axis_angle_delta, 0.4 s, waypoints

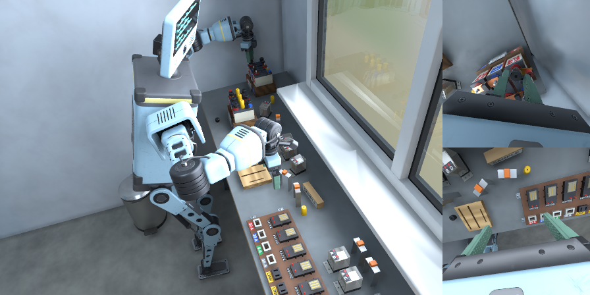R 333 -436 205, 0 1 -100, 0 -100 -1, 110. L 537 514 172, 0 0 -100, 65 76 0, 31. Base. Camera 96 -1275 1113, 7 76 -65, 96 -22 -15

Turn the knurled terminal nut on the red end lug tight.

right position: 0.0 0.0 0.0; rotation: -1.00 -0.02 -0.07 0.5
left position: -0.1 -0.1 -0.1; rotation: 0.00 0.00 1.00 53.0
base: 0.0 0.0 0.0
